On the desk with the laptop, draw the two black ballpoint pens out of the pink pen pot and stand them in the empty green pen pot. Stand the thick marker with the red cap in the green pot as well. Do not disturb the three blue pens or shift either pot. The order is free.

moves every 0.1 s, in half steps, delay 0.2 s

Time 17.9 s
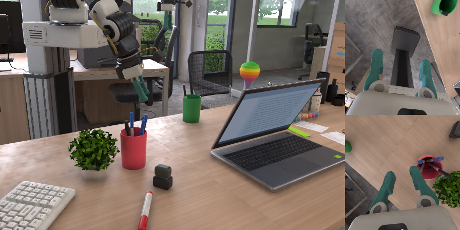C518 R482557456533593516500518402028e409458470 L496517591500600500480500402072e438419615

R463504432
R474502454
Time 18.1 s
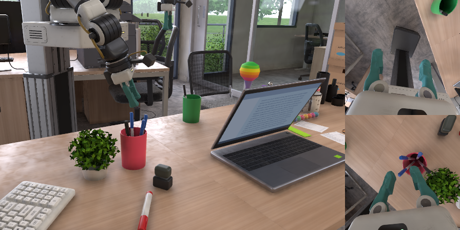C518 R477558447534592518500519402028e405463469 L496517591500600500480500402072e438419615

R486500478
hold
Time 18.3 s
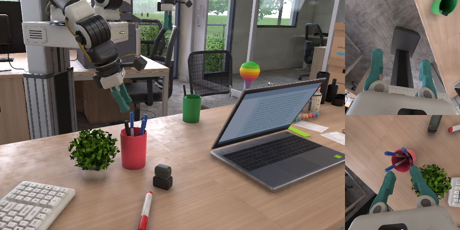C518 R473559440534592519500520402028e404465468 L496517591500600500480500402072e438419615

hold
hold
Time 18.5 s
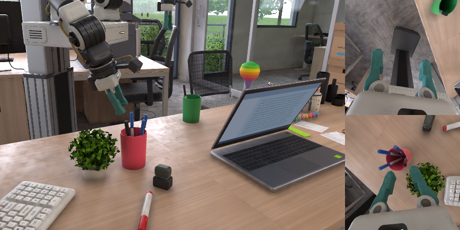C518 R472559438534592519500520402028e404465468 L496517591500600500480500402072e438419615

hold
R502508506
